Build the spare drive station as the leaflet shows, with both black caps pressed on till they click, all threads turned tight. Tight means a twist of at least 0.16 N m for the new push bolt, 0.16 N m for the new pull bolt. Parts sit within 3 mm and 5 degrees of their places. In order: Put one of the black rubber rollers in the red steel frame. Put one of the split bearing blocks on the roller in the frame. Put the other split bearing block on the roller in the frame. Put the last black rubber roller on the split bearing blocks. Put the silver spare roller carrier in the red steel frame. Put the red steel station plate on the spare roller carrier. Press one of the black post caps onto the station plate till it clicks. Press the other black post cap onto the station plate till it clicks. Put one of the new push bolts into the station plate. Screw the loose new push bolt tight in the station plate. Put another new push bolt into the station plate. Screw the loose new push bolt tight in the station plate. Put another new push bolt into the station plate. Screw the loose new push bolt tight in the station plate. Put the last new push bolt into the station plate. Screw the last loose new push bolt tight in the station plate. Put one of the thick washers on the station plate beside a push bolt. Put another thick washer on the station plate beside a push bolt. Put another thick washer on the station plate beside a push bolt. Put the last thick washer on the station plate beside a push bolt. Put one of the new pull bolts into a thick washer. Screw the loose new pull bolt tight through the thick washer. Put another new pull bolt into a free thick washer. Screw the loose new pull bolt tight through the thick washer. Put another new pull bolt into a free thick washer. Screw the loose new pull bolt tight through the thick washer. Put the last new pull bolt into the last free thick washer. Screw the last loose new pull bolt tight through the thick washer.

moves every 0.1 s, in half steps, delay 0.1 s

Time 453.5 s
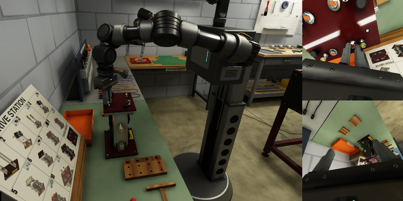C526 R472571573485588455595500469100e515518655 L453596438500600500455500411012e513514427

L506498504500634500500
L508498502500632500500e506482498
L508498502500634500500e504490494
L508498500500632500500e502496494
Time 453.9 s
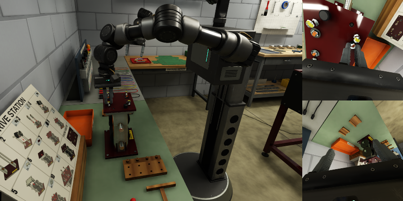C526 R472571573485588455595500469100e515518655 L454596439500600500403500476012e514510427

L508498498500632500500e502496494
L508498496500634500500e504496492
L506498496500626500510e502498492
L504498496500586500508
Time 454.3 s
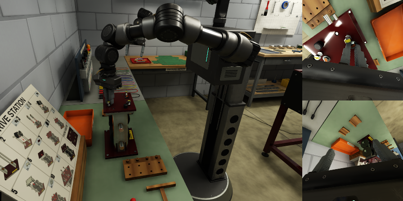C526 R472571573485588455595500469100e515518655 L456596439500600500419500559012e515509425

hold
hold
L500500500500492500500
L498500500500452500500
